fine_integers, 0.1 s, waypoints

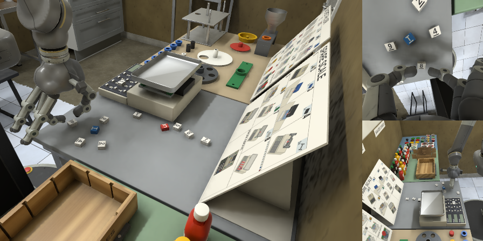R 338 143 28, -1 -4 -100, -21 -98 4, 24, tips 0 -25 158, 30 124 158, 0 22 160, -30 124 157. Camera 847 -178 470, -35 69 -63, 86 50 7
33842,14342,2790,30889,-3260,-23,2385,0,-2491,15823,3034,12350,15815,0,2224,15977,-3034,12422,15717

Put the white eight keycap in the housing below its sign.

33789,14390,1767,30898,-3241,-15,2484,0,-2491,15793,3034,12348,15820,0,2242,15964,-3034,12396,15692
